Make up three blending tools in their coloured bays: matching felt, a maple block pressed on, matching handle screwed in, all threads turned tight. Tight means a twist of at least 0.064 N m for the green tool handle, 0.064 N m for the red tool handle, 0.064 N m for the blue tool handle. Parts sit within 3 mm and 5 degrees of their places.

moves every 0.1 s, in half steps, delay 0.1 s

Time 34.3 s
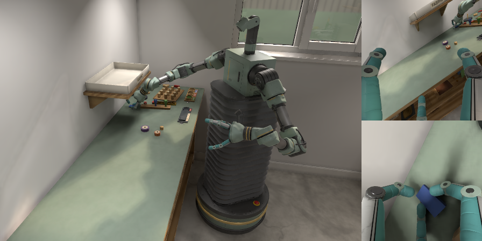C529 R415716697435575512574566487033t500477632i523511631m478512632e511657727 L545658517411517543543496590142t500582647i571459647m429459647e649682524

R503474514
R505472524
R507476531
R508480538
R508484538
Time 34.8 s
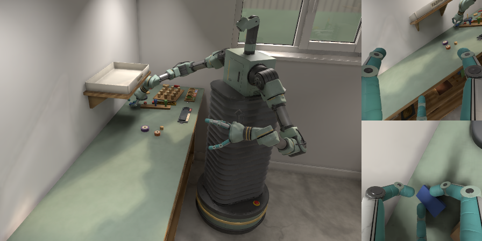C529 R415711700435575512574566486033t500477632i522512632m478512632e512655731 L545658517411518543543496590142t500582647i571459647m429459647e649682524

R507486531
R504490521
R504494512
hold
hold
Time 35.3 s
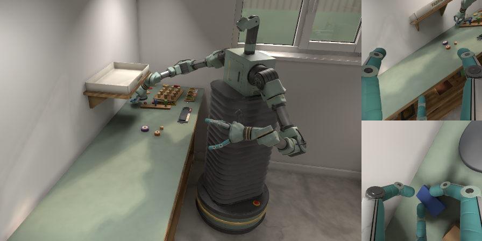C529 R416709707435575512574566486033t500477632i522512632m478512632e514652735 L545658517411518543543496590142t500582647i571459647m429459647e649682524

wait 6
R513492505500504500500
R524488514500508500500
R545480527500516500500
R564476539500524500500
R583472551501532498500
